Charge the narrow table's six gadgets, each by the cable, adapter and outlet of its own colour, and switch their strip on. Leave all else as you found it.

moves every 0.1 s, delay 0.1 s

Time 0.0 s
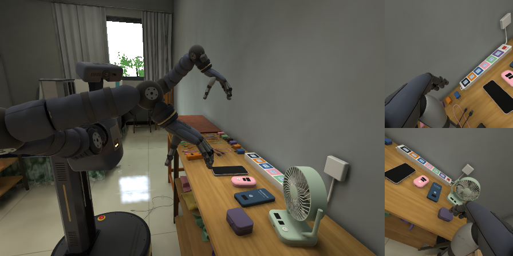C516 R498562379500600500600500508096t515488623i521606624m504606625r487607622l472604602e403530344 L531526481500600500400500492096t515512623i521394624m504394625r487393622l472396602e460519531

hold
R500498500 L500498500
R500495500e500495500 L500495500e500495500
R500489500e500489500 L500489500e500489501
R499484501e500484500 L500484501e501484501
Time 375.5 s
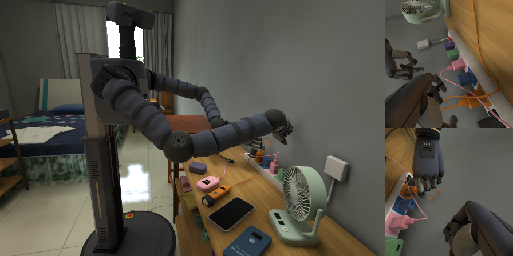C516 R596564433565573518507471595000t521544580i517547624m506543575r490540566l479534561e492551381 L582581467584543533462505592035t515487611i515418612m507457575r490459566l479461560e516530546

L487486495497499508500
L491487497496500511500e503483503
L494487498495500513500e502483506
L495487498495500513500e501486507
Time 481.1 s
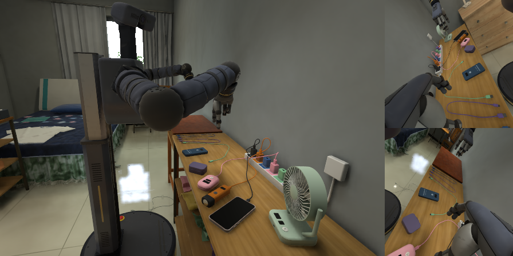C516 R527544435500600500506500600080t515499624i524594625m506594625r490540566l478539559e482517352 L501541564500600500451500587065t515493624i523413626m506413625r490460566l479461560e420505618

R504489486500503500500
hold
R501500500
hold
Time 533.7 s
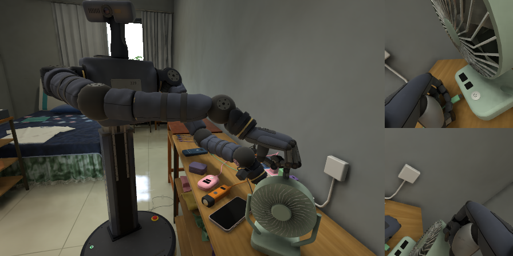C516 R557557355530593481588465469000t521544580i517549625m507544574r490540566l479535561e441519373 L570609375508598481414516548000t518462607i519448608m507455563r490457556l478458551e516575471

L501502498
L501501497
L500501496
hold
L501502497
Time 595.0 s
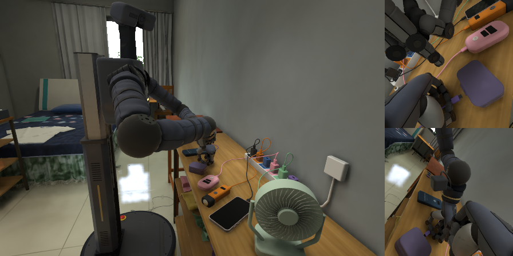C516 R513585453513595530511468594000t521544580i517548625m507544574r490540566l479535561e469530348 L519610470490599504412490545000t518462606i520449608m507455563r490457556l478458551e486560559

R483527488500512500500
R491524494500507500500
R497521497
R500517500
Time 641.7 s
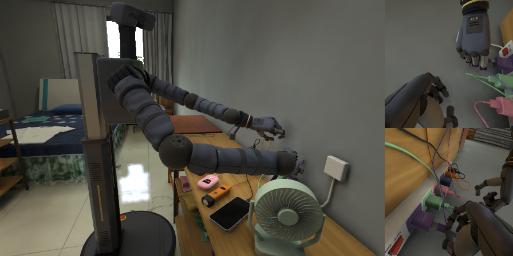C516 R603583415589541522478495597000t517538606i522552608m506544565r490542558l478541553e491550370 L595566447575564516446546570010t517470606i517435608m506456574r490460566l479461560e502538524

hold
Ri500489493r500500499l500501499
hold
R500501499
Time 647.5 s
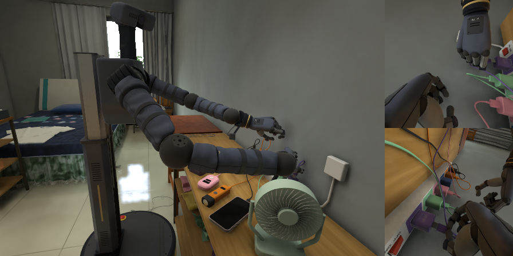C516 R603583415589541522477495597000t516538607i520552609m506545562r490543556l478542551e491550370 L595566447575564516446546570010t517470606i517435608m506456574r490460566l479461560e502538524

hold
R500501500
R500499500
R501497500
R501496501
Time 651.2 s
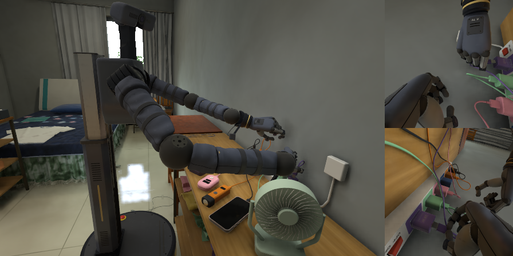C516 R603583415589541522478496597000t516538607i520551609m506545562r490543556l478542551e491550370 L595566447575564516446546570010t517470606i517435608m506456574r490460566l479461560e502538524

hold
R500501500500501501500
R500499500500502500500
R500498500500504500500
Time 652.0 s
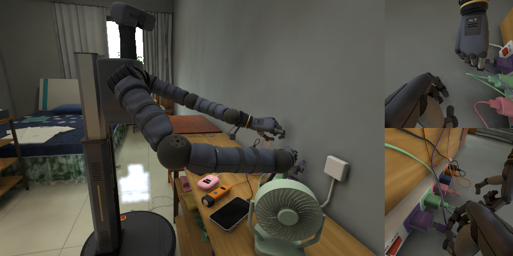C516 R603582415590541517483495599000t516538607i520551609m506545562r490543556l478542551e489550369 L595566447575564516446546570010t517470606i517435608m506456574r490460566l479461560e502538524

hold
R500500500
hold
hold
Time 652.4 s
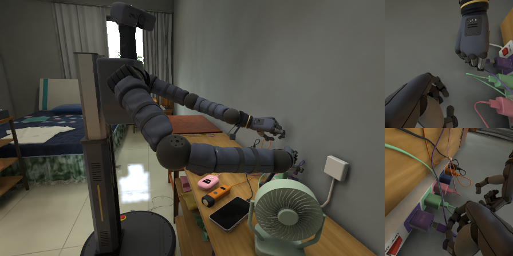C516 R603583415590541516484495599000t516538607i520551609m506545562r490543556l478542551e489550369 L595566447575564516446546570010t517470606i517435608m506456574r490460566l479461560e502538524

hold
R501500500
R501501500
R500501501
R500502501
hold
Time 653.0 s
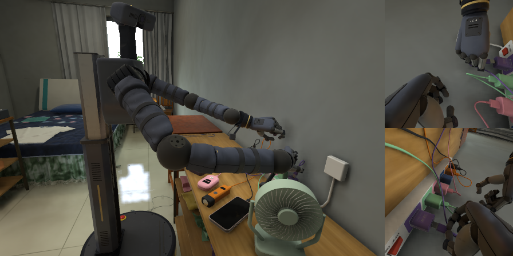C516 R603583415590541516484495599000t516538607i520551609m506545562r490543556l478542551e489550369 L595566447575564516446546570010t517470606i517435608m506456574r490460566l479461560e502538524

R500501500
R500502500
R500502500
R499502500
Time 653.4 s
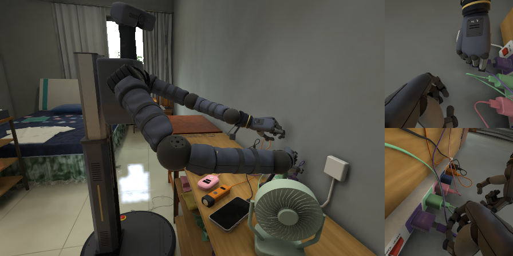C516 R603584415590541516484495599000t516538607i520551609m506545562r490543556l478542551e489550369 L595566447575564516446546570010t517470606i517435608m506456574r490460566l479461560e502538524

hold
hold
hold
R498501499
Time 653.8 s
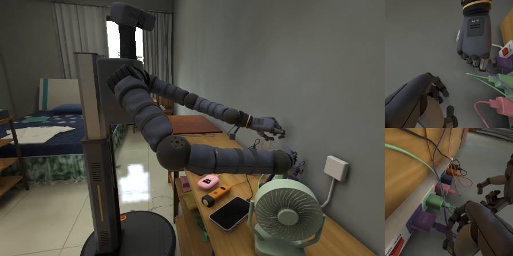C516 R603584415590541516484495599000t516538607i520551609m506545562r490543556l478542551e489550369 L595566447575564516446546570010t517470606i517435608m506456574r490460566l479461560e502538524

R497501498
R496502498
R495502498
R495502497
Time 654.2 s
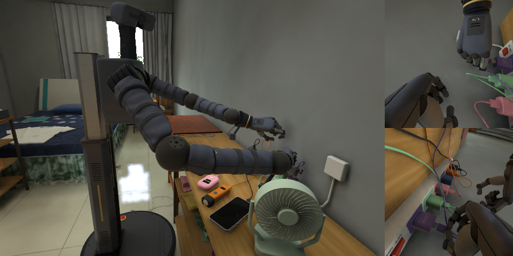C516 R603584414590541516484495599000t516538607i520552609m506545562r490543556l478542551e488550369 L595566447575564516446546570010t517470606i517435608m506456574r490460566l479461560e502538524

R495502497
Rt503512493i502488491r500501500
hold
hold
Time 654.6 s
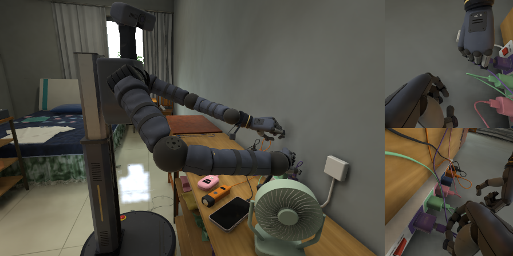C516 R601584414590541516484495599000t516538607i520552609m506545562r490543556l478542551e487551368 L595566447575564516446546570010t517470606i517435608m506456574r490460566l479461560e502538524

R498503499
R498505499e499498498
R498507498
R499508498
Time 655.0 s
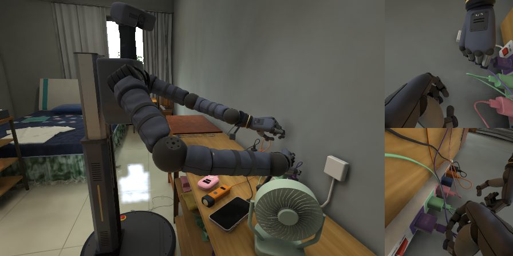C516 R601584413590541516484495599000t516538607i519552609m506545562r490543556l478542551e487550367 L595566447575564516446546570010t517470606i517435608m506456574r490460566l479461560e502538524

R499509499
R500510499
R500511499
R500511499
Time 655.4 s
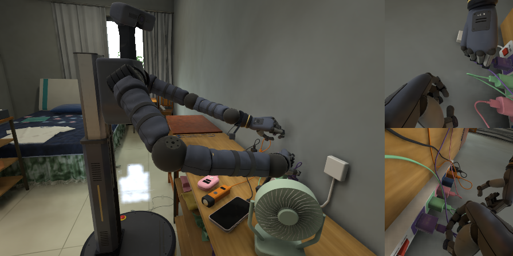C516 R600585413590540516484495599000t516538607i519552609m506545562r490543556l478542551e487551368 L595565447575564516446546570010t517470606i517435608m506456574r490460566l479461560e502538524

hold
R500509499
hold
hold
R499505499
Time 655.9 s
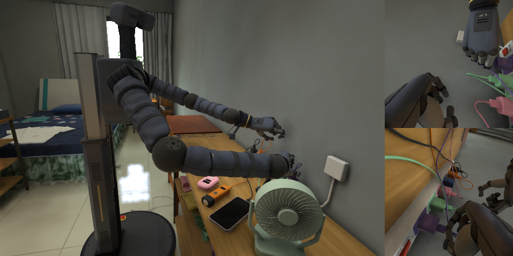C516 R600586413590540516484495599000t516538607i519552609m506545562r490543556l478542551e487551368 L595565447575564516446546570010t517470606i517435608m506456574r490460566l479461560e502538524

R499502499t502506496i501495494m500500502r500499501l500499501
R500500500500500500500t501495500i499508498m500499507r500499504l501499503
R500499500t501487501i498517499m500500507r500498505l501498507
Rt501484501i498518500m500499509r500498508l501498506
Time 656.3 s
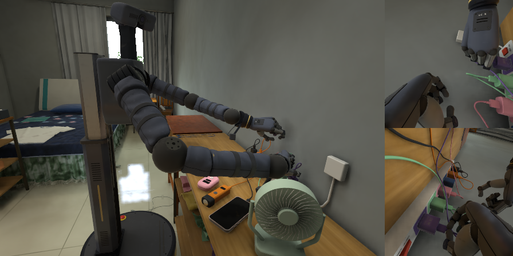C516 R600586413590541516484495599001t517535606i518559607m506544568r490542560l479541554e487551367 L595566447575564516446546570010t517470606i517435608m506456574r490460566l479461560e502538524

R499498500t500487500
Rt500495499i500504499m500499504r500499504l500499503
R499499500
R496497499i500499500m500500501
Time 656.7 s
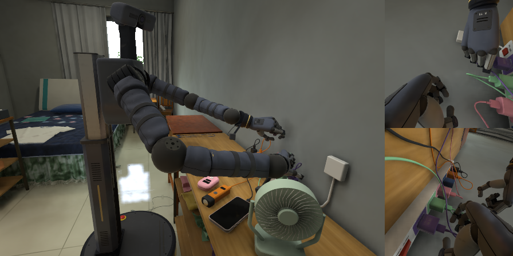C516 R600586413590541516485495599019t517523606i517571607m506543574r490540565l479539559e486551367 L595566447575564516446546570010t517470606i517435608m506456574r490460566l479461560e502538524

R491494499
R489493498
R487493498
R486492498
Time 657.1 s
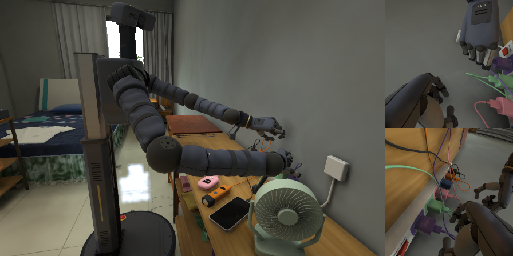C516 R596584412590541516485495599018t517523606i517570608m506543574r490540566l479539560e484550364 L595566447575564516446546570010t517470606i517435608m506456574r490460566l479461560e502538524

R484491498
R482488497500499502500
R482486497499499504500e488485486
R486486498498500508500
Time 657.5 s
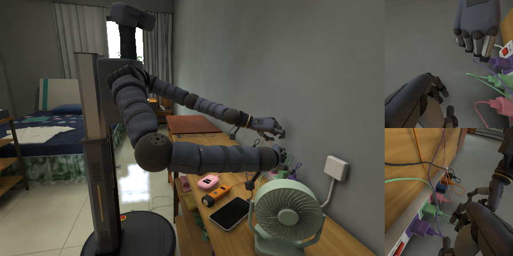C516 R589579411589542516484495599018t517523606i517570608m506543574r490540566l479539560e478546359 L595566447575564516446546570010t517470606i517435608m506456574r490460566l479461560e502538524

R491487499498500512500
R494486499498500513500
R494487499498500514500
R494487500498500514500
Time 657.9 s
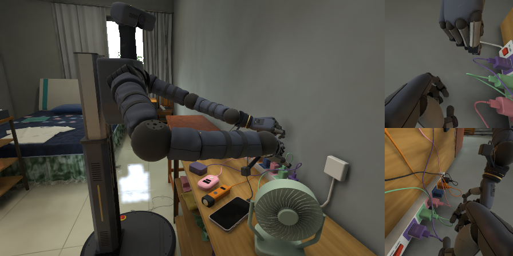C516 R585574410581557515485496599018t517523606i517570608m506543574r490540566l479539560e478537354 L595566447575564516446546570010t517470606i517435608m506456574r490460566l479461560e502538524

R494487499498500514500
R494488499497500514500
R494488499497500513500
R495488500498500512500
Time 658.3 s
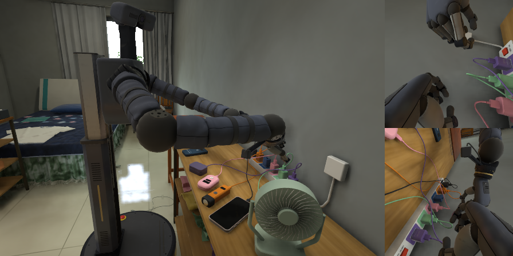C516 R582569410568573512486497599018t517523606i517570608m506543574r490540566l479539560e481531354 L595566447575564516446546570010t517470606i517435608m506456574r490460566l479461560e502538524

R496490500499500511500
R498494500499500506500
R499498500
hold
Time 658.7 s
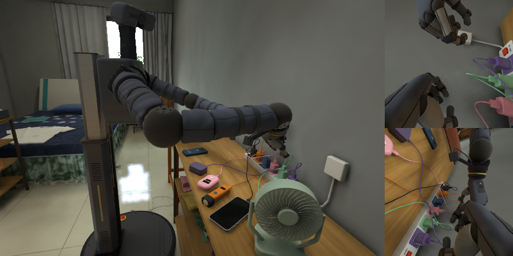C516 R580566410558581510486497599018t517523606i517570608m506543574r490540566l479539560e485529355 L595566447575564516446546570010t517470606i517435608m506456574r490460566l479461560e502538524

R500500500500500500500
R500500500 L498499502t500499500i500501500
L490495514500505502500t501495498i501505498m500500499r500500499l500500499
L480490527500511505500t500498500i500503500m500501500r500500501l501500500
L474486537501515506500t500493497i501507497m500500499r500500499l500500499e504486567
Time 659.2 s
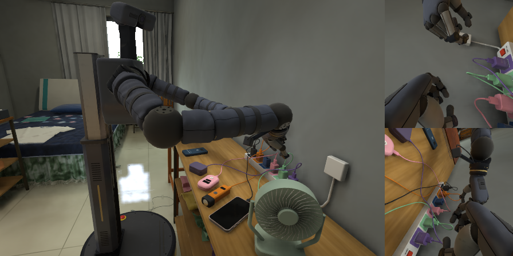C516 R580566409558581511486497599018t517523606i517570608m506543574r490540566l479539560e485529355 L592565450575565513448545573006t518468606i518438607m507456574r490460565l479461559e502538529

L470485540501516506500t500501501i500500501m500500501r500500501l500500501e500476570
L469487541501515508500t500497499i501505498m500500499r500500499l500500499
L469489542501512509500t500503502i500497502m500500501r500500501l500500501
L470493544500508510500
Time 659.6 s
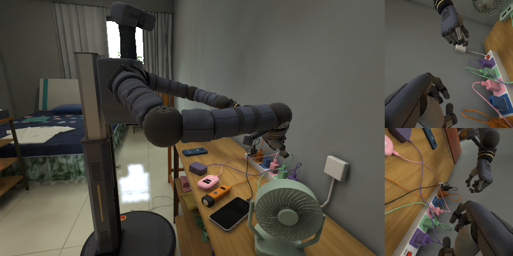C516 R580566410558581511486497599018t517523606i517570608m506543574r490540566l479539560e485529355 L579559466569572498461540583002t518466605i519441606m507457573r490460566l479461559e502530557

R498499502500500501500 L470498546500505511500i499496501
R491495510500502503500 L471502547500502512500
R483490519500504505500 L472505547500499513500e479476540
R479488524500505506500 L472506547501497513500
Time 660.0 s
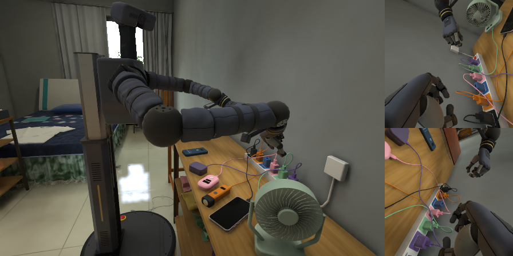C516 R577565413555583509489497599018t517523606i517570608m506543574r490540566l479539560e484527355 L565560488555583494459533585006t518468606i518438607m507456574r490460566l478461560e492518582

R479488526501505507500 L472506547501497513500
R480491528501505508500 L472507547500497513500
R482493531500505508500e507495503 L472507547500497513500
R484496534500505508500 L472508547500498513500
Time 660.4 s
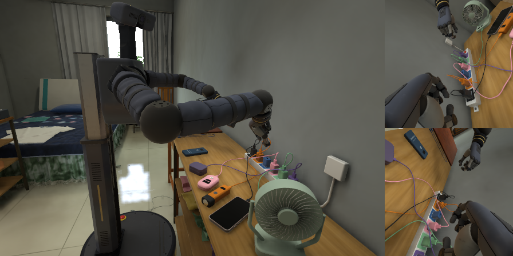C516 R568561424547588506496495600018t517523606i517570608m506543574r490540566l479539560e483526354 L554562505542591497451526583006t518468606i518438607m507456574r490460566l478461560e484513594

R486498535501505508500 L472508546500499513500
R488502537501505508500 L471509544501499512500
R490504538501506508500 L470510542501500511500e465491521
R491505538501506509500 L468512541501502510500
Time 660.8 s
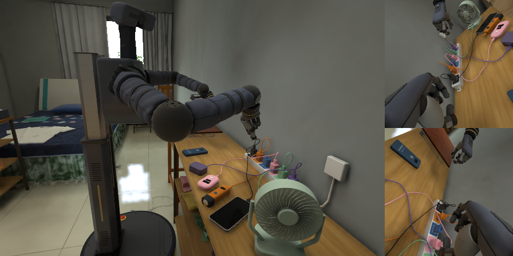C516 R562561441536593503506495600018t517523606i517570608m506543574r490540566l479539560e491527359 L539567527524597498445515582006t518468606i518438607m507456574r490460566l478461560e465507608

R492505538500505509500 L467513539500503509500
R491505539500505508500 L466515537500504509500
R491505539501506508500 L466516535500506508500
R491505538501506508500 L465517533500507507500
